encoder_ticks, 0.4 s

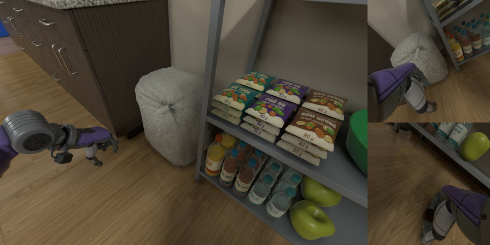R joints 33 11 -33 39 81 27 -34, 276 -217 -4, 0 1 -100, 95 -30 0, 19, tips 16 19 106, 18 64 107, 6 44 74, -10 40 66. L joints 33 72 3 120 59 -52 15, 531 339 459, 0 0 -100, -97 26 0, 27, tips 14 -18 124, 15 -76 125, 7 -43 74, -10 -41 66. Torso joints 7. Base. Head 15 42. Camera 288 22 888, 72 19 -67, 26 -97 0
2421,2177,1674,2493,2973,2357,1661,19,16,19,106,18,64,107,6,44,74,-10,40,66,2421,2863,2079,3409,2722,1459,2222,27,14,-18,124,15,-76,125,7,-43,74,-10,-41,66,7,0,0,2048,2219,2525

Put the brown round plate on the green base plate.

2423,2176,1672,2487,2971,2358,1664,1,17,28,105,19,56,105,6,44,69,-10,40,61,2422,2863,2078,3409,2722,1458,2223,27,14,-17,124,15,-76,125,7,-43,74,-10,-41,65,7,0,0,2048,2219,2525
